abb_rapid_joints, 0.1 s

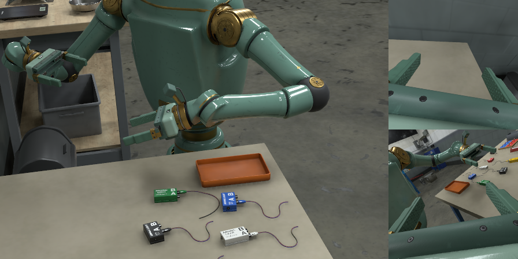R joints 39 30 -14 107 -89 97 -74, 436 -99 241, -19 98 -7, 97 18 -18, 110. L joints 20 68 -15 120 -83 32 -51, 519 242 190, 62 -74 -28, -78 -62 -7, 110. Torso joints 265. Camera 1485 1351 939, -65 -60 -46, -66 75 -4
T_ROB_R: MoveAbsJ [38.5,30.3,-14.5,107.2,-89.3,96.5,-74.3], vmax, fine, tool0;
T_ROB_R: g_MoveTo 110.0;
T_ROB_L: MoveAbsJ [20.2,68.4,-15.3,119.5,-82.7,32.4,-50.7], vmax, fine, tool0;
T_ROB_L: g_MoveTo 110.0;
Set_torso [265.3];

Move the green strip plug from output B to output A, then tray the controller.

T_ROB_R: MoveAbsJ [38.5,30.3,-14.5,107.1,-89.3,96.6,-74.4], vmax, fine, tool0;
T_ROB_L: MoveAbsJ [21.1,70.2,-19.1,117.7,-95.6,41.5,-43.2], vmax, fine, tool0;
